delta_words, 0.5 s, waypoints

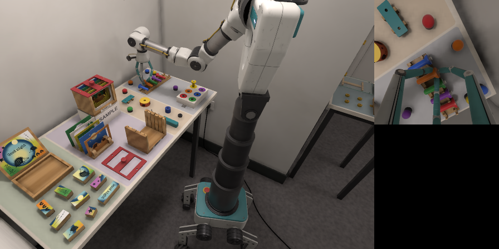R -239 758 1216, -3 100 1, 6 -1 100, 19, tips 0 -17 199, 12 7 199, -14 8 199. Base. Camera 1595, 3 68 74, 100 -4 0

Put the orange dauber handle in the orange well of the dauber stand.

R right 25 up 18 near 11 tipaway 11 tipleft 19 close 15t500513496i484491493m517489493 B500500500
